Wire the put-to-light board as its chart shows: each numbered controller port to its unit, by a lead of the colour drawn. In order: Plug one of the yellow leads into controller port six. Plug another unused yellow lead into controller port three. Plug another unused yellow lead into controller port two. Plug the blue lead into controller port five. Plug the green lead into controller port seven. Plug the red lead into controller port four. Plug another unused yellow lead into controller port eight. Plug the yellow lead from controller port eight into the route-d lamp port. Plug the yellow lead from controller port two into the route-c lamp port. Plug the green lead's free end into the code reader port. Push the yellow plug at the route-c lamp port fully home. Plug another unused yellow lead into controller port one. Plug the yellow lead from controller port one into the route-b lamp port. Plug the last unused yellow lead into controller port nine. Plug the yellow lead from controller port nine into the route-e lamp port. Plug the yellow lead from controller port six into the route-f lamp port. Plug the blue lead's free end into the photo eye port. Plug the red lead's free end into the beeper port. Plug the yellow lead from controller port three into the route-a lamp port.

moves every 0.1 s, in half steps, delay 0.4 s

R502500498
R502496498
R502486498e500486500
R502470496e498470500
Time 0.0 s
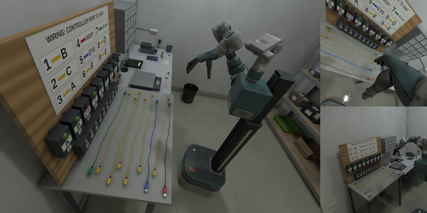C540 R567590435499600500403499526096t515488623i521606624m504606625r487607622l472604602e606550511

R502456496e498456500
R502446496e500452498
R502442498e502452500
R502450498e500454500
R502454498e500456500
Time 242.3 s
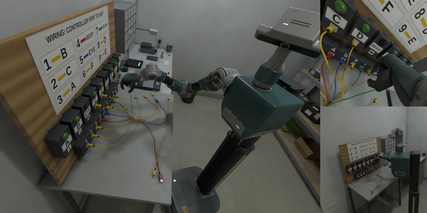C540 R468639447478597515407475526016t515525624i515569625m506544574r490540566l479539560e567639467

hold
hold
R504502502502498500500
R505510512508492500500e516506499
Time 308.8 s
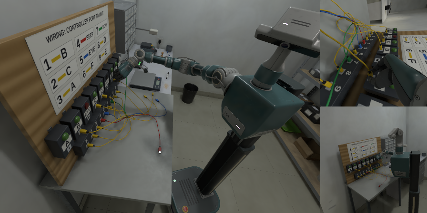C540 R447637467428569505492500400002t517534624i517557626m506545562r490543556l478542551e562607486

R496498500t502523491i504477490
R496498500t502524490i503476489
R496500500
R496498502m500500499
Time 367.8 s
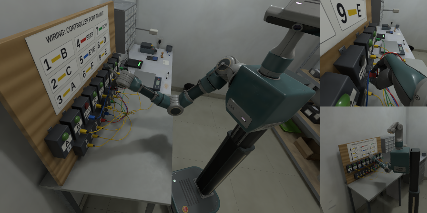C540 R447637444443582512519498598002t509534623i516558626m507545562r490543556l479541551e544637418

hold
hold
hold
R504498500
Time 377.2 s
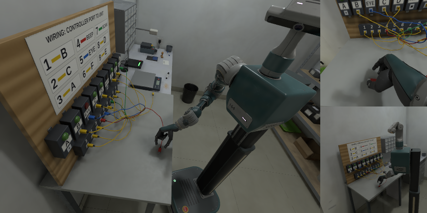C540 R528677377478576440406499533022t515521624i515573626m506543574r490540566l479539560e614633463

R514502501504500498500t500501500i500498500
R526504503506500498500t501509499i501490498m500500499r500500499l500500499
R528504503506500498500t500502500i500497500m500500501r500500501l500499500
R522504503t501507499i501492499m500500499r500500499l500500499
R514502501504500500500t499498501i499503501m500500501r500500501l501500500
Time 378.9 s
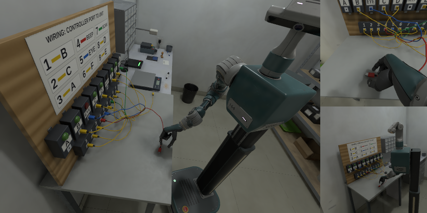C540 R534678379479579443406499533017t515524624i515570626m506543575r490540566l479539559e619631463

R478534501500488500500e457496516
R488530501500492500500
R498522498
R500512498
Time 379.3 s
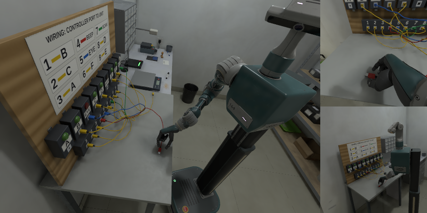C540 R529684379485580442403499523017t515524624i515570626m506543575r490540566l479539559e609630467

R502506498
R500504498
hold
hold
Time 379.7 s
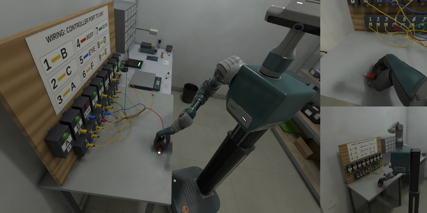C540 R528689379488580441402499519017t515524624i515570626m506543575r490540566l479539559e606631467

hold
Rt500506500i500494500
hold
Ri500494500
Rt500505500i500494500
Rt500504500i501494500
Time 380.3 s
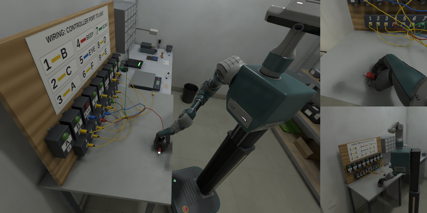C540 R528690379488580441402499520017t515524624i515570626m506543575r490540566l479539559e606631467

Rt500504500i501494500
Rt500505498i501494498
Rt502516494i503483493m500500497r500500498l500500498
Rt503527488i505473487r500500497
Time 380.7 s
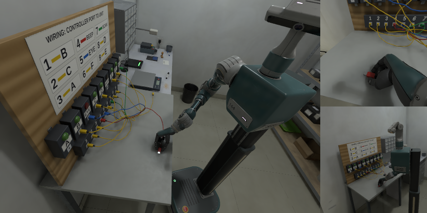C540 R528690379488580441402499520008t515530624i515563626m506543575r490540566l479539559e606631467

Rt504531487i506471486m500500497l500500497
Ri505472486m500500497r500500497
Rt504529487m500500497r500500497l501500497
R502492498m500500497r500500497
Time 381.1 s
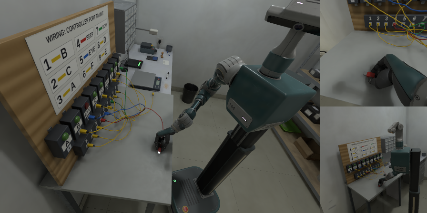C540 R528690379488580441402499520004t515532624i516559625m506543573r490540565l479539559e606631467

R502478498m500500497r500500497l501501498
R494462504500504500500m500500497r500500497l500500498
R483448515500512500500
R469446528502522502500m500500497r500501498l500500498
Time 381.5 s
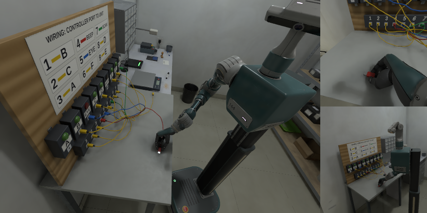C540 R528689379488580441402499520003t515533624i516559625m506544570r490540562l479539555e606631467

R460452540504532504500e510504493
R456458544506536506500
R456462544506538508500m500501498r499501499l500501499
R456464540509538510500
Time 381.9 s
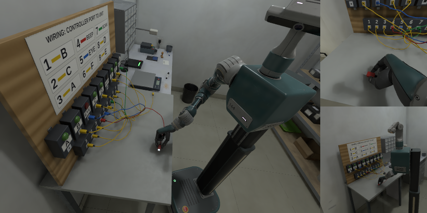C540 R525681381484580442403499525003t515534624i516559625m506544567r491540559l479539553e606629469

R458466538509538512500
R460466538509538512500r500501499l500501499e507534452
R462468538509538512500e501532450
R460468538509538512500e495532448
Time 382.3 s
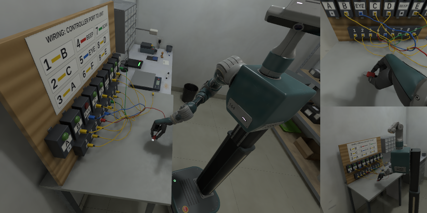C540 R516673391467581451413494548003t515534624i516559625m506544564r490541557l479540552e610634463

R458466538507538514500e487532445
R456466540505540512500e479532447
R454464542503540512500e469532448
R448460547501540510500e457528450
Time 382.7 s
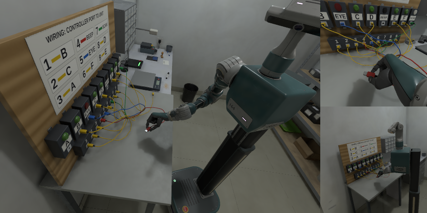C540 R508667398452580464427486567003t515534624i516559625m507545563r490542556l478541551e611639456

R443456551498538508500
R437452557494538504500
R435452560490536501500
R433450560488534497500e404510465
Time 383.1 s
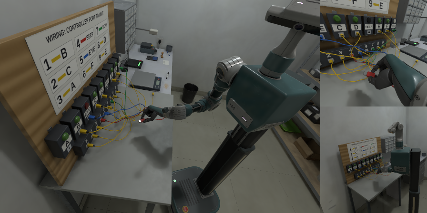C540 R497659409437576484452478585003t515534624i516559625m507545563r490542556l478542551e605647442

R433450562486532493500e394500472
R431448562483530491500e386492474
R431450562483530489500e385482476
R431452562487530489500
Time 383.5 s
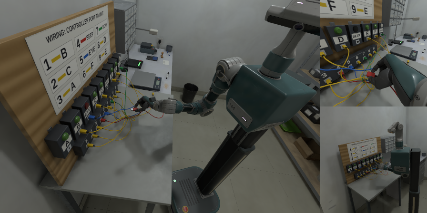C540 R484649421433574497476482595003t515534624i516559625m507545563r490542556l478542551e589650433

R431458562489530491500
R433472552492526492500
R436490537496518496500
R447502521500510498500
